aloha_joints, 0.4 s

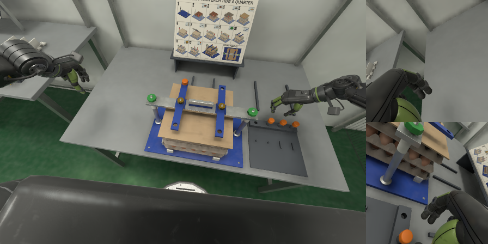R joints 81 57 -111 56 -35 58 88, 514 -405 861, -1 1 -100, 38 92 0, 39, tips 15 20 125, 23 74 126, 6 73 125, -10 40 66, -22 39 60. L joints 112 85 -119 111 -122 59 -123, 464 443 996, 1 1 -100, -94 -33 -1, 51, tips 15 -14 124, 24 -80 125, 6 -80 125, -10 -40 66, -21 -39 60. Torso joints 461. Base. Camera 89 6 1413, 50 5 -86, 10 -99 0
[1.961, 1.475, -2.080, 1.945, -2.121, 1.026, -2.155, 0.53, 0.015, -0.014, 0.124, 0.024, -0.080, 0.125, 0.006, -0.080, 0.125, -0.010, -0.040, 0.066, -0.021, -0.039, 0.060, 1.414, 0.995, -1.937, 0.977, -0.613, 1.018, 1.542, 0.40, 0.015, 0.020, 0.125, 0.023, 0.074, 0.126, 0.006, 0.073, 0.125, -0.010, 0.040, 0.066, -0.022, 0.039, 0.060, 0.461, 0.000, 0.000, 0.000]

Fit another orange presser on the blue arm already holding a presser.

[1.961, 1.477, -2.080, 1.947, -2.122, 1.026, -2.155, 0.53, 0.015, -0.014, 0.124, 0.024, -0.080, 0.125, 0.006, -0.080, 0.125, -0.010, -0.040, 0.066, -0.021, -0.039, 0.059, 1.282, 0.933, -1.900, 0.868, -0.546, 0.975, 1.445, 0.40, 0.015, 0.019, 0.125, 0.023, 0.074, 0.126, 0.006, 0.073, 0.125, -0.010, 0.040, 0.066, -0.021, 0.039, 0.059, 0.461, 0.000, 0.000, 0.000]
